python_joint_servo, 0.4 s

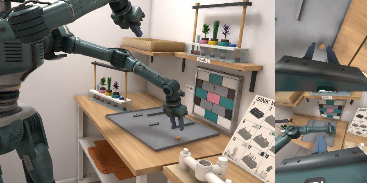R joints 101 -3 -69 72 96 -61 -2, 463 231 498, 15 77 -62, 98 -18 0, 0. L joints 72 41 -93 51 68 -67 83, 595 446 72, 14 30 -94, 90 -43 0, 39. Torso joints 462. Base. Camera 884 -705 517, -39 89 -24, 91 41 5
right.servo_j([1.759, -0.050, -1.210, 1.249, 1.677, -1.058, -0.042])
right.gripper.move(0.000)
left.servo_j([1.257, 0.718, -1.615, 0.897, 1.187, -1.161, 1.453])
left.gripper.move(0.039)
torso.move(0.462)
base.move(0.000, 0.000, 0.000)

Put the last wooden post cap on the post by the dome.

right.servo_j([1.758, -0.050, -1.210, 1.249, 1.678, -1.058, -0.044])
left.servo_j([1.233, 0.665, -1.608, 0.816, 1.186, -1.132, 1.434])
